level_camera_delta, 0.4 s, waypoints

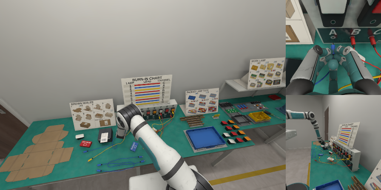R -195 946 628, -10 68 73, 66 59 -46, 13, tips 0 -15 145, 16 -5 147, 6 5 143, 12 -17 93, -8 -4 143. Base. Camera 1010, 0 64 77, 100 0 0

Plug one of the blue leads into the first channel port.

R496504521500504500497t500502499i501500500m491491492r501499500l511506492 B500500500
